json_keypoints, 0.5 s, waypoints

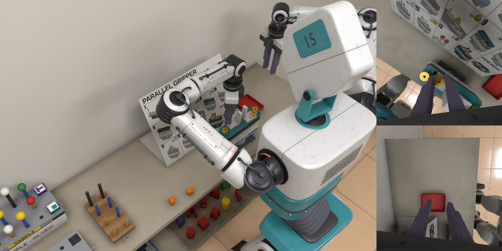R 470 -270 1061, 0 1 -100, -100 8 0, 35. L 388 25 1013, 1 0 -100, 75 -66 1, 24. Base. Camera -320 747 2070, 54 -40 -74, -60 -80 0
{"right": {"points": [470.0, -271.5, 1180.6, 497.4, -272.6, 1060.5, 442.1, -268.2, 1060.7]}, "left": {"points": [386.9, 25.6, 1133.1, 404.8, 11.1, 1013.4, 371.8, 39.8, 1013.0]}, "base": [0.0, 0.0, 0.000]}

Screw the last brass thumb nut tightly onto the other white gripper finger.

{"right": {"points": [470.1, -271.6, 1180.5, 497.4, -272.7, 1060.4, 442.2, -268.3, 1060.6]}, "left": {"points": [386.3, 26.8, 1124.9, 395.4, 20.0, 1005.0, 380.1, 33.3, 1004.8]}}
